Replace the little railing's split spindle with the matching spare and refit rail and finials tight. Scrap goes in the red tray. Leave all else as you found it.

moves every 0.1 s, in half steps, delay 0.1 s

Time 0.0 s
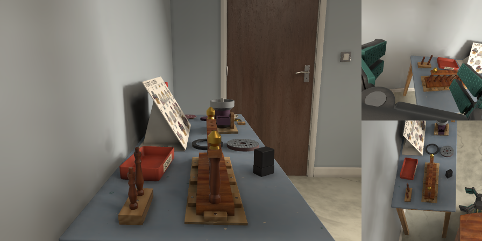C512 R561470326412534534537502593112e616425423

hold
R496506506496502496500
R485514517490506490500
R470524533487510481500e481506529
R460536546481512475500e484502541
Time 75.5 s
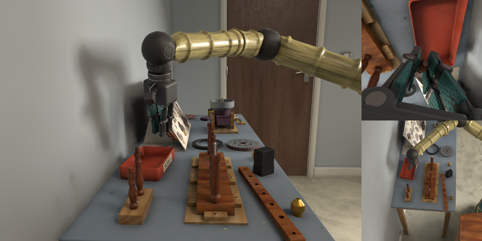C512 R479547443499595531417482553015e573487500

R470520509517476479500
R470522509519476479500e475506439
R472522509517476481500e479496435
R474520507517478483500e481502441
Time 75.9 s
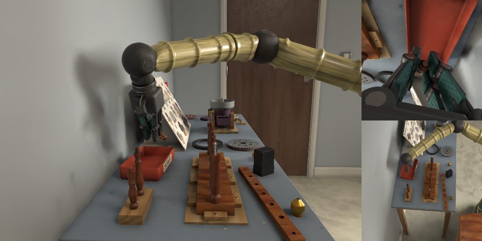C512 R471552445508589545406492533015e565489484

R480516505513482487500e484504453
R486514503508488490500e490500465
R494506502504492494500e495498480
hold
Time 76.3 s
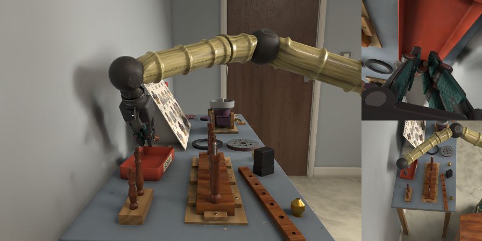C512 R467555446511584553402500521015e563489476

hold
hold
R500512500
R500526500
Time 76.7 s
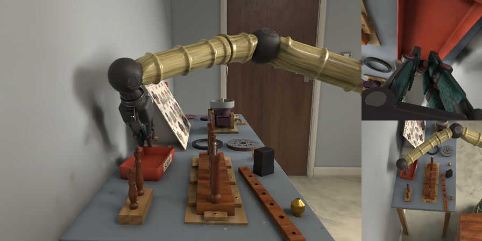C512 R467556446511584553402500520015e563490477

R500542502
R502548502
R502546502
R500538502
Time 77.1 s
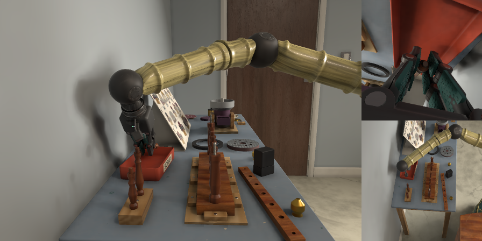C512 R467564446511584553402500520015e562493477

R500526500
R502516498
R502510498
R500506500500500500525
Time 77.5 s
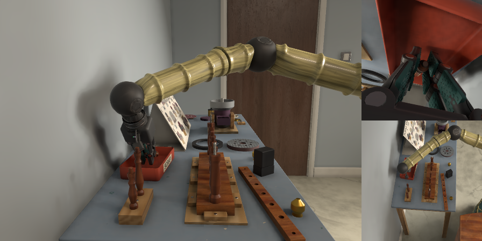C512 R468570447511584553402500520015e561496478

hold
hold
hold
hold
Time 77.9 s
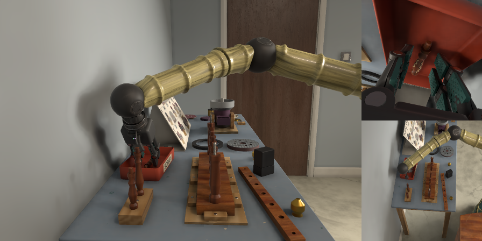C512 R467571447511584553402500520040e561496478

hold
hold
R500482496
R500466492
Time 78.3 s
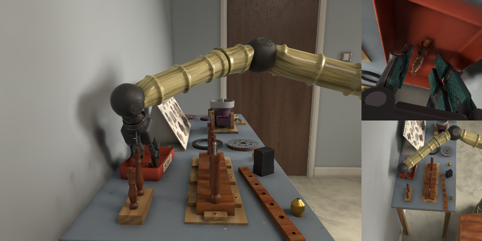C512 R467571447511584553402500520040e561496478

R498452490
R499450488500502502500
R503456482492508508500
R507466476485514515500
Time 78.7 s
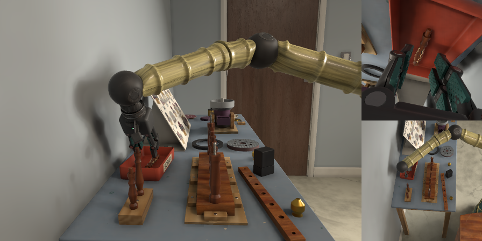C512 R467562445511584553402499521040e562492476

R509470476481520519500
R509472472479522521515
R509476470479522521500
R512478469479520521500
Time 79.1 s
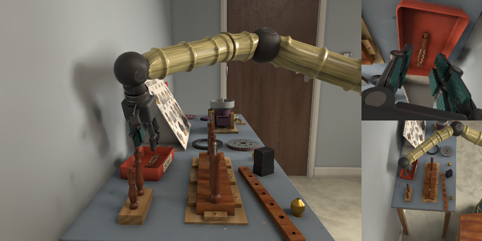C512 R469554438504592538408489537050e566487484

R512480469477520521500
R512482467477522521500
R512486465479522521500
R512486465479520521500
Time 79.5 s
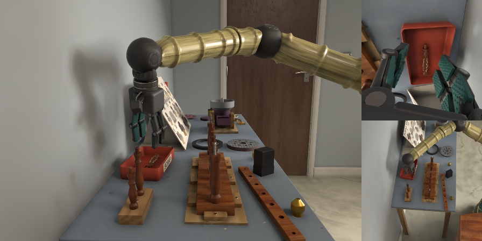C512 R471551432495597525416482551055e569484490

R514486465479520521500
R514486465477522521500
R512486463477520521500
R512486465479520521500
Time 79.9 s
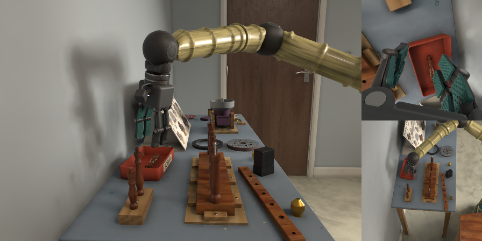C512 R474547423480598510431479569055e575481499

R514486465479520521500
R514486465479520521500
R514488465477520521500
R514488463477522521500
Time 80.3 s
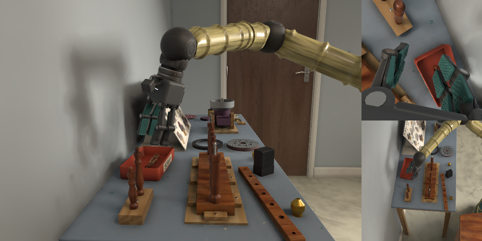C512 R477545417467594501444480580055e578479503

R512486465479522521500
R512486463479520521500
R512490463479520521500
R514492465479520521500e506494506
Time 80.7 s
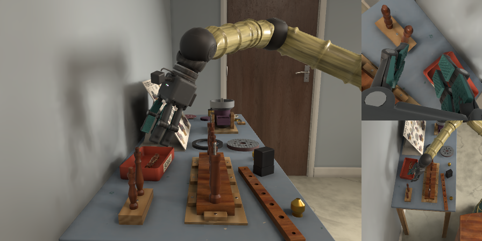C512 R480542407450586492463487592055e581476506

R514492465479520521500
R512496467481520519500
R509498472485516515500
R507498478487510511500
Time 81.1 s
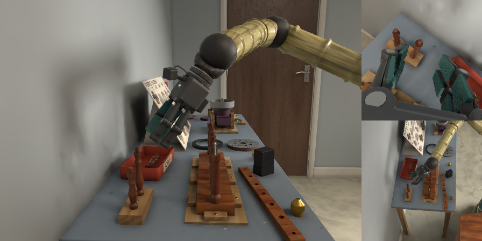C512 R482540401437577489478496597055e582475506

R505498488494506506500
R502500498498502502500
hold
R500500500
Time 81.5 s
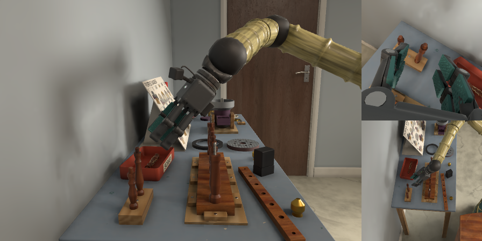C512 R483540398432573488483500599055e582475506

R498502500500500500478
R486512497
R470522495
R462530494
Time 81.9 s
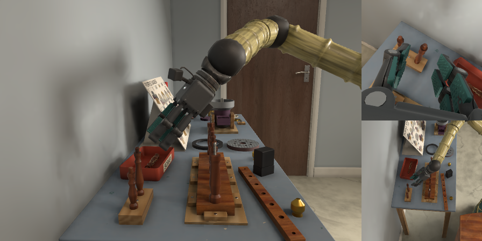C512 R482541398432573488483500599041e581476505

R462532494
R468532494
R472528495
R476526495
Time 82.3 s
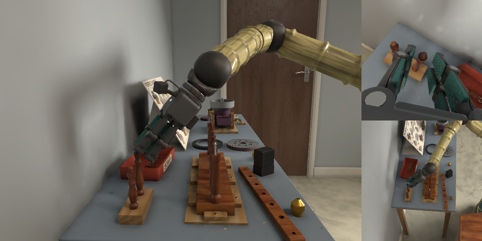C512 R473549397433573488483500599033e576481501

R480520497
R488514497
hold
hold
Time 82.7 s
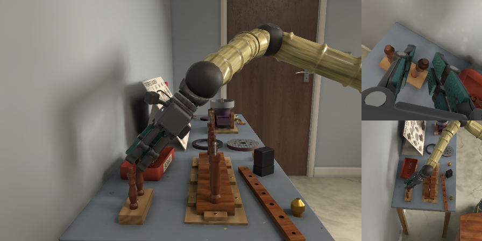C512 R469553396433573488483500599033e574483499

R500500500500500500474
hold
hold
hold
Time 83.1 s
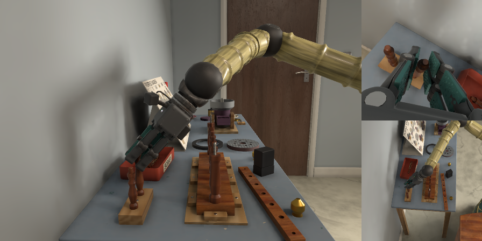C512 R469553396433573488483500599015e574483499

hold
hold
R502482500
R506466504
R521454515500504500500
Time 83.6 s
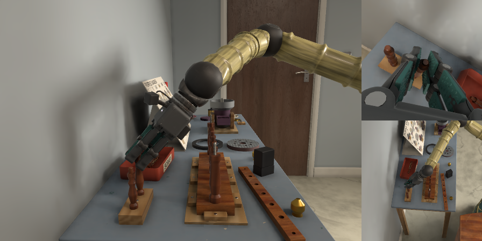C512 R469551396433573488483500599015e575481500

R535448528502508500500
R550442538500510500500
R560442545500512500500
R570456553500512498500
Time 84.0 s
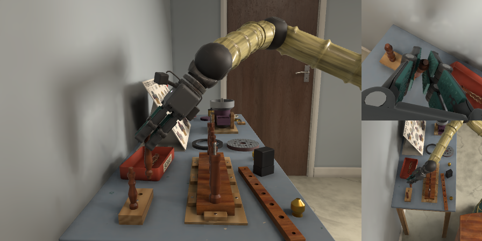C512 R476541402432573491488500599015e581476505

R575474558500512498500
R579492562500512500500e551490559
R581504562502512498500e549496558
R581510562502512498500
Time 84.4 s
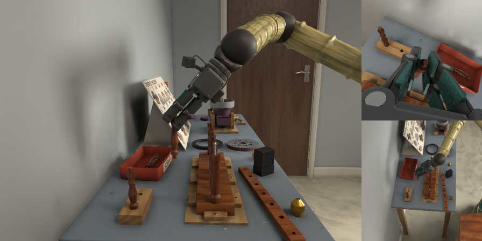C512 R493534414431572497497501600015e593470517

R579508560500512498500
R573510556500512498500
R566514549500510498500
R544528534500508498500
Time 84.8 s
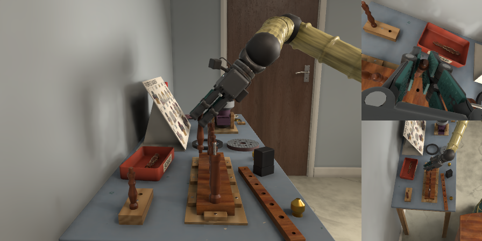C512 R510536427431572503505500600015e604470529

R525542519
R510546506
R504538502
R500520500
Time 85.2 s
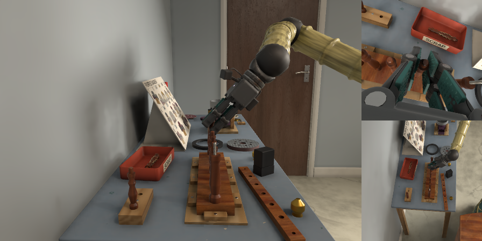C512 R516545433432573506509500600015e606474534

hold
R500500498
hold
hold
hold
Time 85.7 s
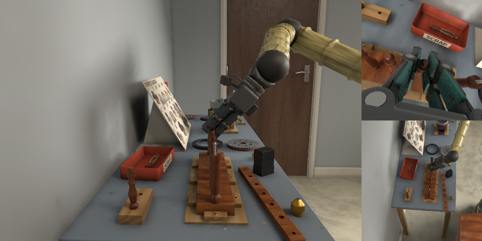C512 R516547433432573506509500600015e606474534

R500502500
R502506498
R502510498
R500510498
R500510500
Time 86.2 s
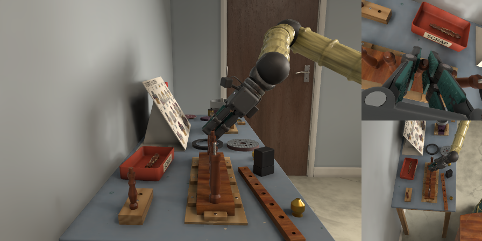C512 R516548432432573506509500600015e605475534

R500510500
R502510500
R502510498
R500508500
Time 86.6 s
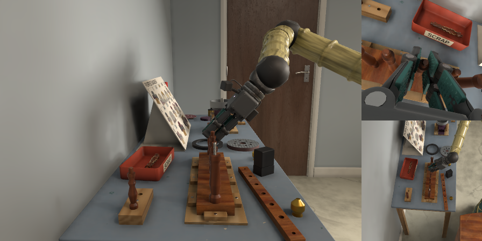C512 R516550432432573506509501600015e605475534

hold
hold
hold
R500502500502500500518
hold
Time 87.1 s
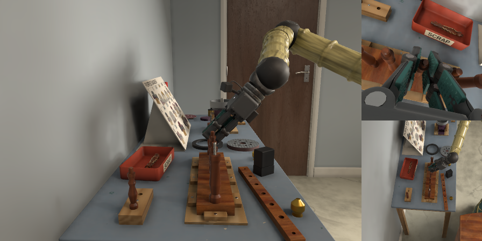C512 R516551432432573506509500600017e604476534

hold
hold
R508492498
R518480497
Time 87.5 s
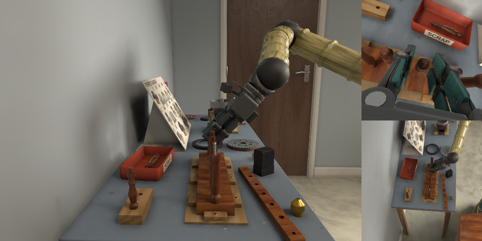C512 R517551433432573506509500600033e604476533

R528468495
R534462496e522488509
R536466492500496500527
R533474488500488500500
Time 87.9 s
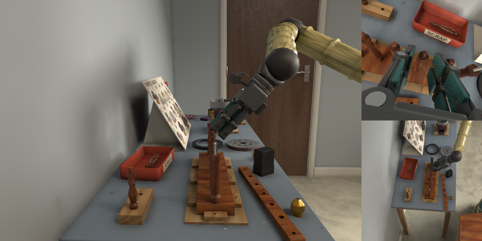C512 R524544432432573505508500600033e609473536

R527486481500478498500
R519502477500468498500
R513512475500464500500
R513516473500464500500
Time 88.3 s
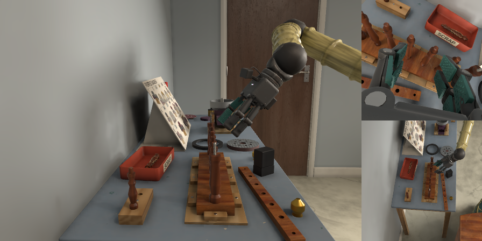C512 R528543428432573493490499599060e612474539

R513516471502462498500
R513516473502462498500
R513514473500462498500
R513514473500462498500
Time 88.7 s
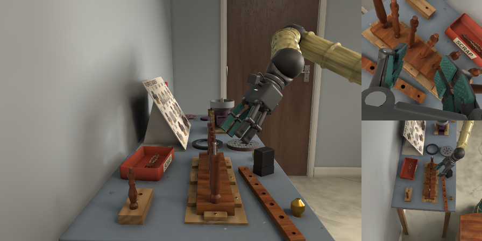C512 R531546421437574476462498593060e614478543

R513514473500464500500
R513516473500464500500e497528514
R513516475500462498500
R513514475500462498500
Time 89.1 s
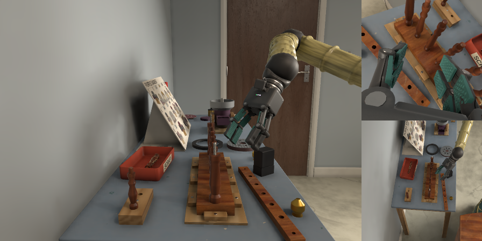C512 R534550415447574460438498578060e614483545

R513514473500462498500
R513514473500462500500
R513516475500464500500
R513516475500464498500
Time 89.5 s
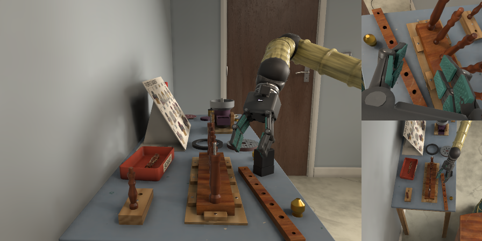C512 R537553409463575445416498555060e611488546

R513516475500462498500
R513518479500462500500
R511520484500464500500
R509522486502462498500
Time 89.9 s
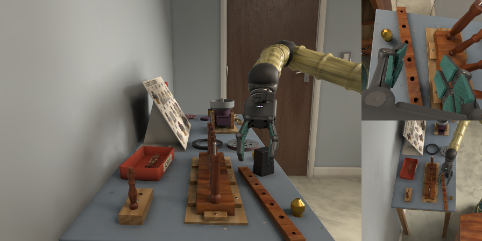C512 R540557405480575438404499529060e606496546

R507526488502462498500
R504528490500464500500
R504524494500468500500
R502520498500474500500
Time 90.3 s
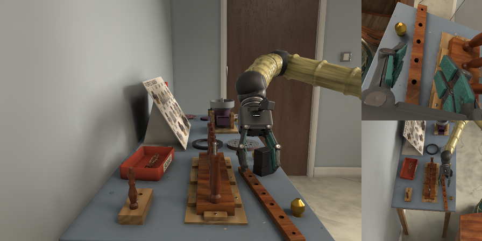C512 R541562403496576435400499505060e601504545

R502512498500484500500
hold
hold
R500502500
hold
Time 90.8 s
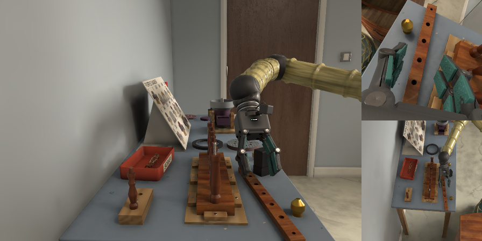C512 R542564403503576435400499495060e599508544

R500500500
R500500496500500500486
R503512486
R503526478502498500500
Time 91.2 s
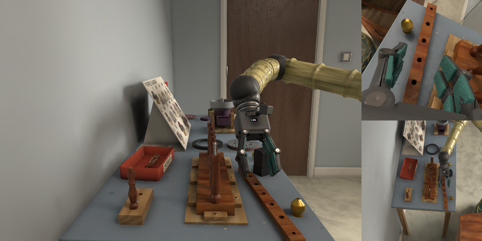C512 R542565403503576435400499495055e598508544

R501532472
R501530472
R503526476
R503520482
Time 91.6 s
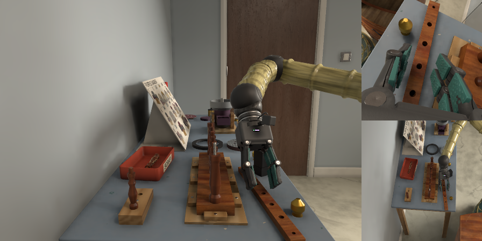C512 R542572397503577436400499494046e593509539

R501512488
hold
R500502498
R500500500500500500464
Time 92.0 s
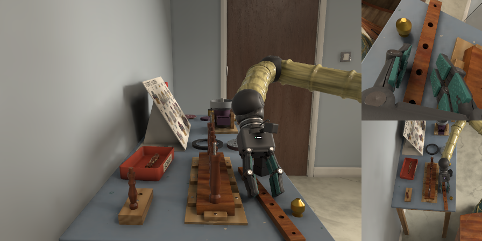C512 R542574395503577436400499495046e592510538

hold
hold
hold
hold
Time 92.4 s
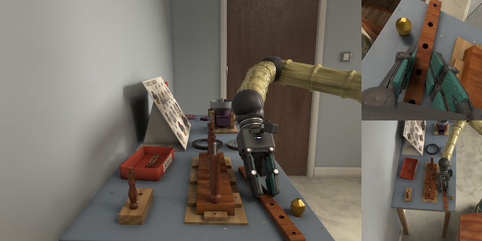C512 R542574395503577436400500494027e592510538

hold
R500482498
R498464500
R490448510500502500500
R479438519500504500500
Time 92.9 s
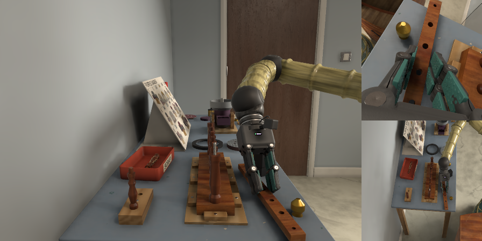C512 R542569395503577436400500495027e593507539

R467430528500506500500
R458426536500506500500
R454422540500508500500
R452424540500508500500
